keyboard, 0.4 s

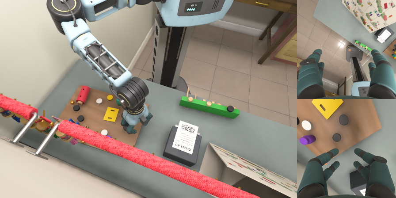R -28 597 239, 2 100 -1, 78 -1 63, 35, tips 18 -26 131, 19 26 131, -19 26 131, -19 -26 131. L 522 201 285, 0 100 0, -97 0 -24, 112, tips 19 66 131, 19 -66 131, -19 -66 131, -19 66 131. Base. Camera 1463, 2 86 51, 100 -3 0

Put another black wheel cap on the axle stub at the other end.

R> a16 f9 s3 q1 x1
